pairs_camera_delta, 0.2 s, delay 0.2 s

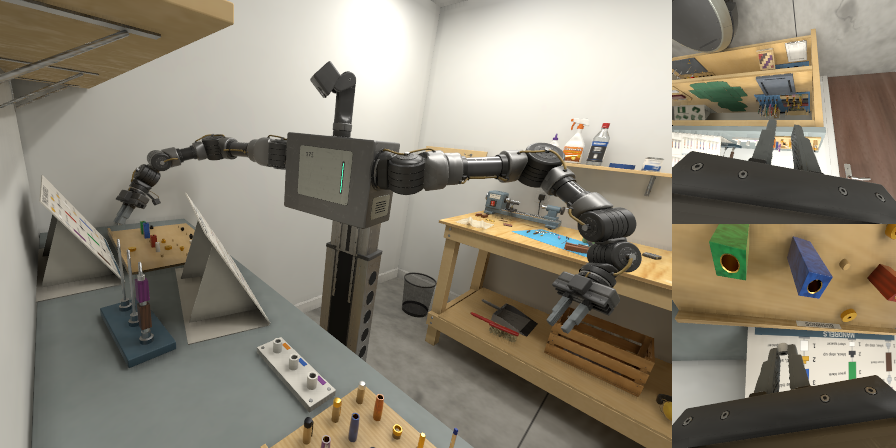R -838 -13 1172, -31 89 -33, 92 20 -33, 13. L 520 231 703, -67 74 -8, 36 22 -91, 22. Base. Camera 1341, 9 -96 -28

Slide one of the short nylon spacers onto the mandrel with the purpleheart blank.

R: position x=+68 y=-2 z=-88 rotation rx=+1.5 ry=-5.7 rz=-1.2 grip=-4 | L: position x=+0 y=+0 z=+0 | base forward=+0 left=+0 turn_left=+0.0
